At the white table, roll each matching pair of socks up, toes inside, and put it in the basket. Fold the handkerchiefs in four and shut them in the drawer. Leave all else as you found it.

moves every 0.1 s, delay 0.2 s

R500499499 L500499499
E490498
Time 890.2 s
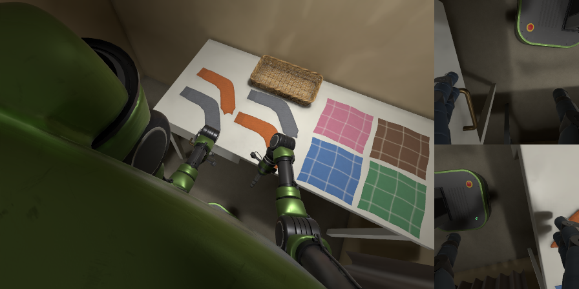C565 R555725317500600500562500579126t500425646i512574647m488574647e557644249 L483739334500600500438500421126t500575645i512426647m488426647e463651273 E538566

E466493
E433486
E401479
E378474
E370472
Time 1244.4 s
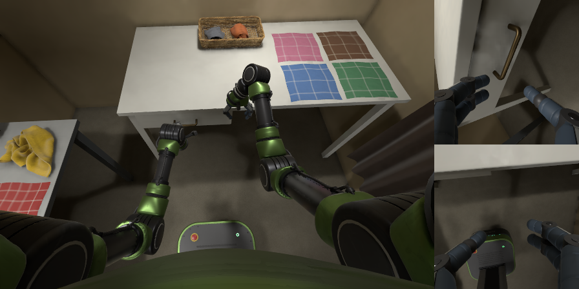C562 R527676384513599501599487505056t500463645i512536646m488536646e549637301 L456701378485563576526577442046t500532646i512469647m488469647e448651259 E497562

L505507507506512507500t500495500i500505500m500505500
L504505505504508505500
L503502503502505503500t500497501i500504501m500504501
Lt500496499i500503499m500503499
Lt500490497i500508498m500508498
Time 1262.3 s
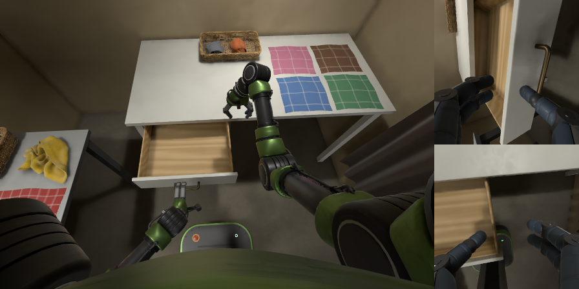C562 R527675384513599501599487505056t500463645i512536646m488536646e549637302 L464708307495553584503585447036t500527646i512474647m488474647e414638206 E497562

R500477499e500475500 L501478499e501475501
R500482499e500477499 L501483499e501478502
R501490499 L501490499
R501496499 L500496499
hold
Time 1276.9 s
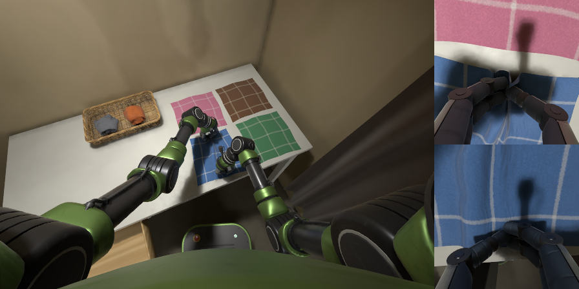C562 R512724334500600500592500539000t500496642i512504644m488505644e554652260 L492724384500600500592500539000t500507643i512494645m488493645e458634299 E497562

Rt500498504m500501503 Lt500490495
Ri500499502m500499502
Rt500503501i500496501m500497501
Rt500504500m500496500
Rt500506497i500495498m500495498
Rt500513493i500489494m500490495
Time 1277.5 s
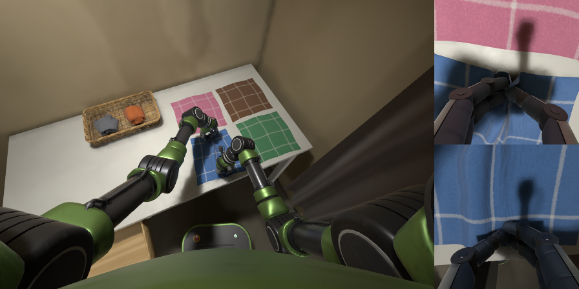C562 R512724335500600500592500539000t500496645i512503647m488504647e554652260 L492724384500600500592500539000t500506643i512494645m488494645e458634299 E497562

Rt500518490i500485492m500486493
Rt500517491i500486493
Rt500514493i500489495m500489495
Rt500504497i500497498m500497498
Rt500494500i500506500m500505500
Rt500491501i500509500m500508500
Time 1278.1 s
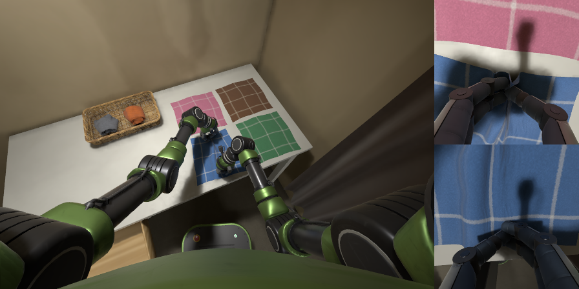C562 R512724335500600500592500539000t500498645i512502646m488502646e554652260 L492724384500600500592500539000t500506643i512494645m488494645e458634299 E497562

Rt500491501i500509501m500509501
Rt500491502i500509501m500509502
Rt500491502i500508501m500508502
hold
Rt500490502i500508501m500509502
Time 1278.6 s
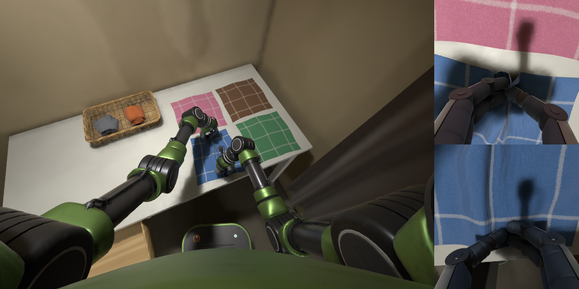C562 R512724335500600500592500539001t500491644i512509646m488509646e554652260 L492724384500600500592500539000t500506643i512494645m488494645e458634299 E497562

Rm500509501
Rt500488502i500508501m500512501
Rt500489502
Rt500487501i500508501m500511501
Rt500489501
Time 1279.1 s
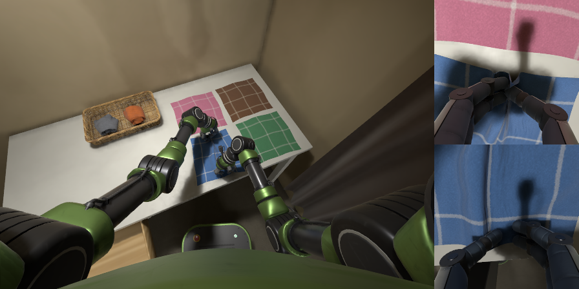C562 R512724335500600500592500539016t500484645i512517646m488517646e554652260 L492724384500600500592500539000t500506643i512494645m488494645e458634299 E497562

Rt500487501i500508501m500509501
hold
Rt500490500i500509500m500509500
Rt500495500i500503500m500504500
Rt500506499i500496499m500496499
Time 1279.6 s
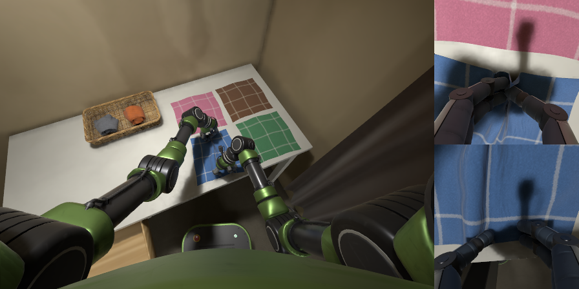C562 R512724335500600500592500539034t500473645i512523647m488525646e554652260 L492724384500600500592500539000t500506643i512494645m488494645e458634299 E497562

Rt500513497i500489498m500490498
Rt500518495i500485497m500486497
hold
Rt500507498i500495498m500494499
Rt500496502i500505501m500503501
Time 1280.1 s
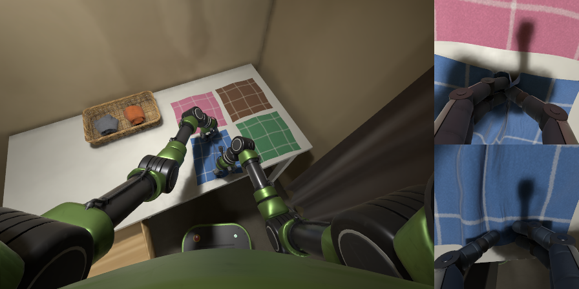C562 R512724334500600500592500539013t500485642i512514644m488517644e554652260 L492724384500600500592500539000t500506643i512494645m488494645e458634299 E497562

Rt500487505i500513503m500511503
Rt500485504i500514503m500512503
Rt500488503i500512503m500512503
Rt500491502i500509502m500509502
Ri500508502m500509502
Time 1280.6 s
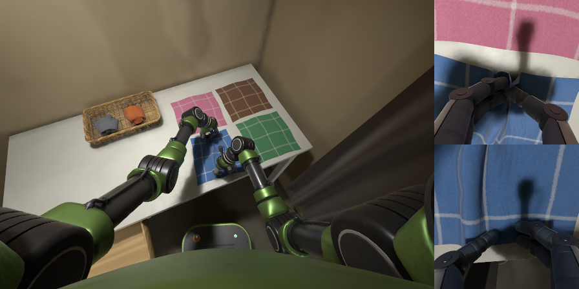C562 R512724335500600500592500539026t500478644i512521646m488521645e554652260 L492724384500600500592500539000t500506643i512494645m488494645e458634299 E497562

hold
Rt500496501i500506501
Ri500506501m500507502
Ri500506501
Rt500496501
Rt500495501
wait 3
R500500499i500503501
R500497499
R500493499t500495501i500502501m500506501
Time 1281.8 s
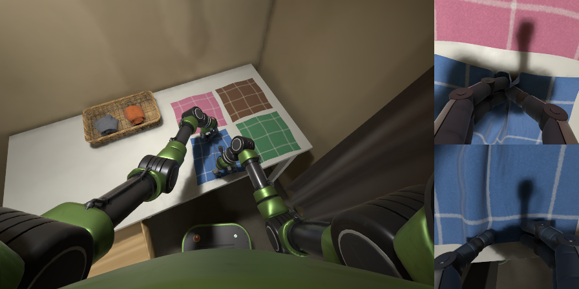C562 R512724335500600500592499539035t500474645i512527647m488526647e554652260 L492724384500600500592500539000t500506643i512494645m488494645e458634299 E497562

R498489499t500499500i500498500
R496487499i500498499m500500499
R493489499m500498499
R490493499500500499500i500500499
R488496500i500501500
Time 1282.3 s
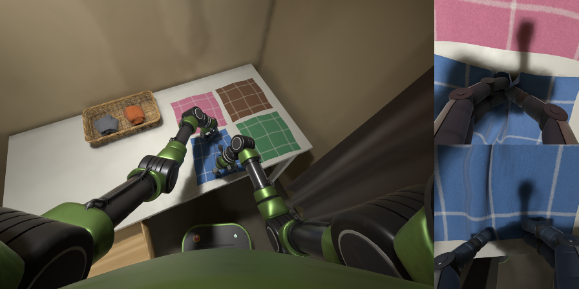C562 R511721334500600500592500539043t500470646i512529647m488532648e554652260 L492724384500600500592500539000t500506643i512494645m488494645e458634299 E497562

R487499500t500497500i500504500m500502500
R489502500t500495499i500505500m500503499
R491505500501500499500m500503500
R494508500
R497511499t500499500
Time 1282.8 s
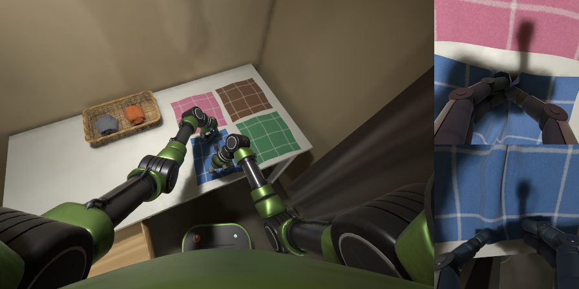C562 R506719334501600500592499539046t500468646i512531647m488531647e553652261 L492724384500600500592500539000t500506643i512494645m488494645e458634299 E497562

R499511499
R500510499
R500506499
R500503500
R500503499500500500500
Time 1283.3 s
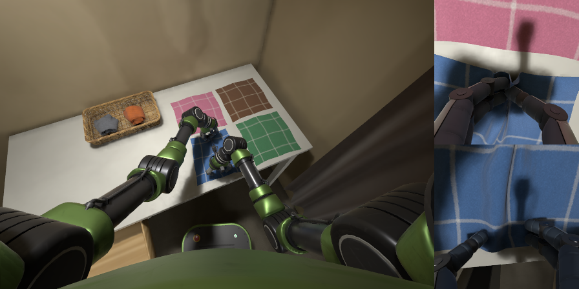C562 R505724335502600501592498539051t500465645i512533647m488533647e552652262 L492724384500600500592500539000t500506643i512494645m488494645e458634299 E497562

Li500508496
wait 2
Rt500502500i500498499m500497499 Li500508497
Rt500509499i500493499m500493499
Rt500515497i500489498m500488498
Rt500517497i500488498m500487498
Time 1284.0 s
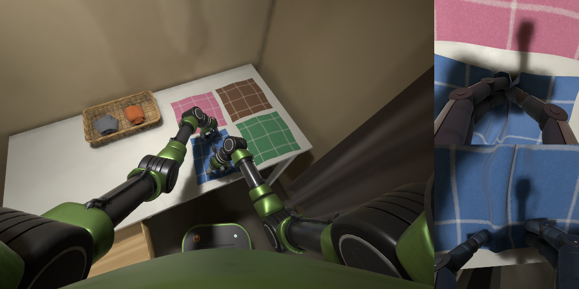C562 R504724335501600501592499539049t500466645i512532646m488532646e552652263 L492724384500600500592500539000t500506643i512494645m488494645e458634299 E497562

Rt500514497i500488498m500488498
Rt500510497i500490498m500490498
Rt500505500i500494500m500494500
Rt500500502
R500500500500500499500t500497503i500500502m500500502
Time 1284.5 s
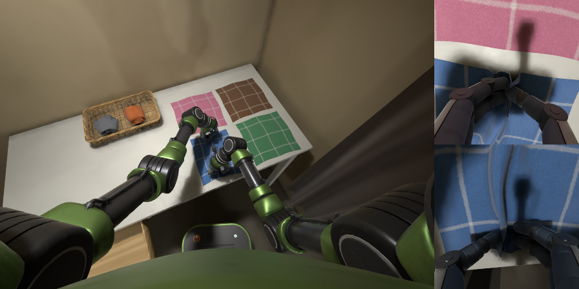C562 R505725335502600501592498539013t500486641i512516644m488516644e552652262 L492724384500600500592500539000t500506643i512494645m488494645e458634299 E497562

Lm500508496
R500500499t500496502i500502501m500502501
Rt500495502i500503501m500503501
R500501499t500494503i500504502m500504502
R500501499501500499500i500503501
Rt500501500i500497499m500498499
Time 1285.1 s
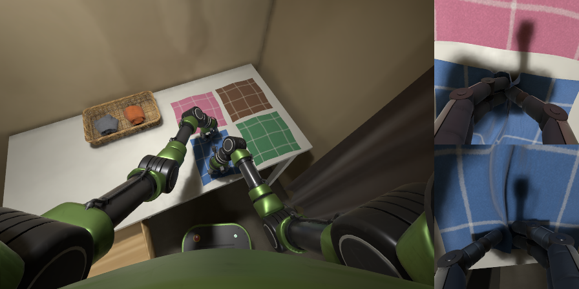C562 R505724335503600501592497539013t500485643i512516645m488516645e552651263 L492724384500600500592500539000t500506643i512494645m488494645e458634299 E497562

Rt500509497i500491497m500491497
Rt500513495i500488496m500488496
R500501499500500499500
Rt500508497i500493498m500493498
Ri500495499m500495499
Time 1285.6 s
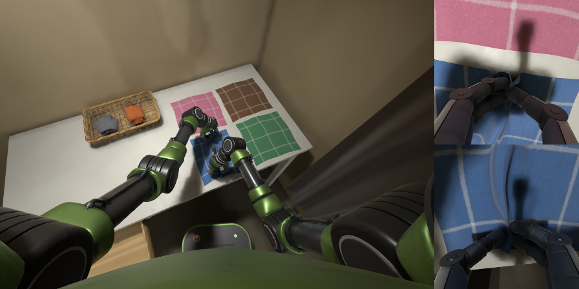C562 R505724335503600501592496539003t500491642i512511644m488511644e552652262 L492724384500600500592500539000t500506643i512494645m488494645e458634299 E497562

hold
Rt500505499i500495499m500495499
Rt500506498m500495498
Ri500495498m500494498
R500500499t500507498i500494498
hold
Rt500507497i500493498m500493498
hold
Rt500507496i500492497m500492497
hold
Rt500508496
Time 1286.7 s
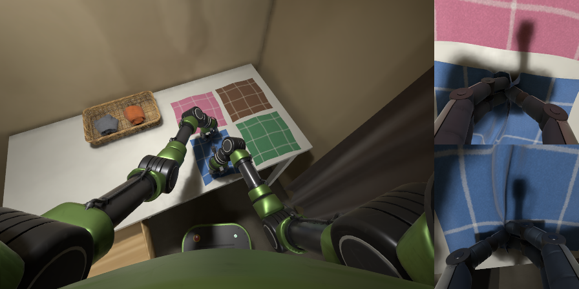C562 R505724335504600501592496539000t500495642i512507644m488507645e552651262 L492724384500600500592500539000t500506643i512494645m488494645e458634299 E497562

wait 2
R500500500502500496500t500507498i500494498m500494498
R501500500504500493500t500506498
R501499500505500489500t500503499i500497499m500497499
R501499499505500488500t500495502i500503501m500503501
R501499499505500488500t500490503i500507502m500507502
R501499500505500489500t500489503i500508502m500508502
R501499500504500492500t500485503i500509501m500509501
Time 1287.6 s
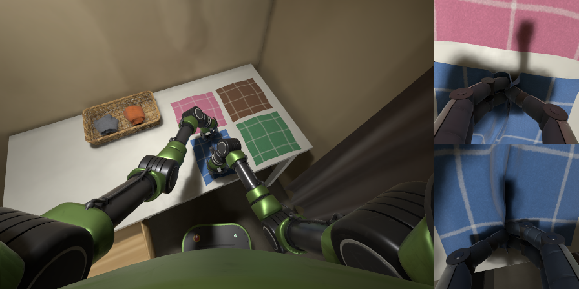C562 R505724335515599506591483538000t500494642i512507645m488507645e551652262 L492724384500600500592500539000t500506643i512494645m488494645e458634299 E497562

R502499500502500494500t500485503
R503500500500500498500t500485503
R504501501499500503500t500487503
R504503501497500508500t500488503
R503504500495500512500
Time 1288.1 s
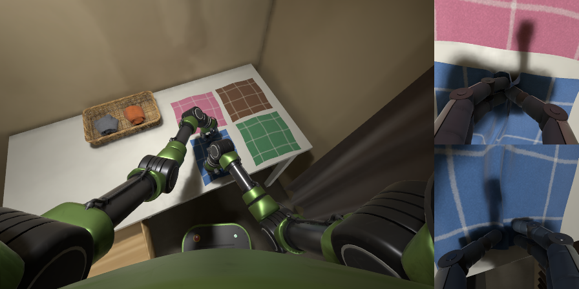C562 R506723336527596511588471537016t500484644i512517647m488517647e550651262 L492724384500600500592500539000t500506643i512494645m488494645e458634299 E497562

R503505500493500515500
R503506499493500516500
R502506499494500513500
R501506499497500509500t500492503
hold
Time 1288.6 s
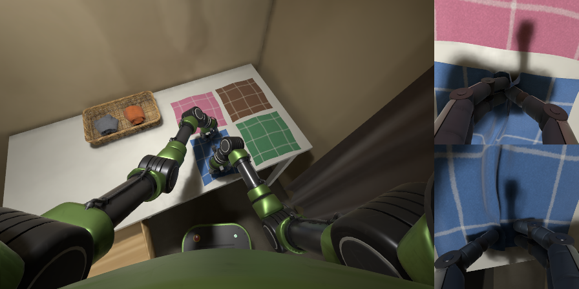C562 R507723336509600504592490539020t500480645i512518647m488518647e552652262 L492724384500600500592500539000t500506643i512494645m488494645e458634299 E497562

Rt500493503
Rt500499500i500498499m500497499
Rt500505499i500495499m500495499
Rt500507498i500494498m500494498
hold
